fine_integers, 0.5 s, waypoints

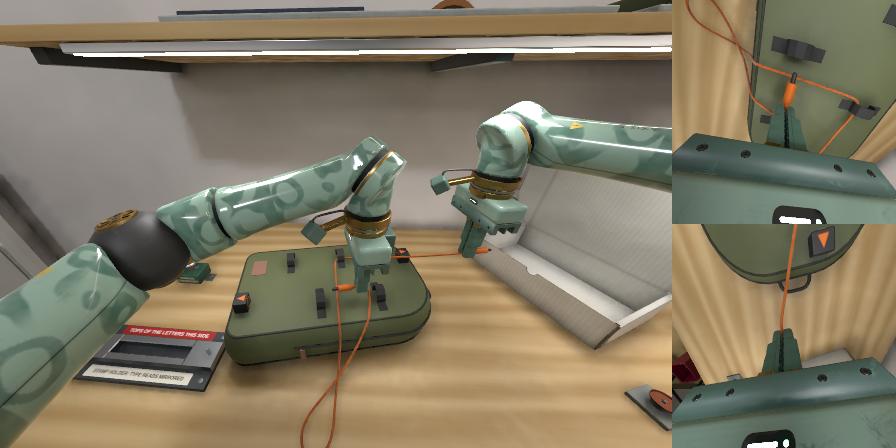R 564 -256 980, 0 0 -100, 99 14 0, 2. L 509 -46 946, 0 0 -100, 99 14 0, 2. Base. Head 0 32. Camera 220 0 1254, 85 0 -53, 0 -100 0
56423,-25636,98023,-20607,-23712,17,246,50854,-4570,94634,-20574,-23712,-22,246,0,0,0,5,5578

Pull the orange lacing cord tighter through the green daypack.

56438,-25618,97997,-20579,-23721,21,0,50833,-4541,94634,-20570,-23708,-14,0,-4,0,0,12,5578
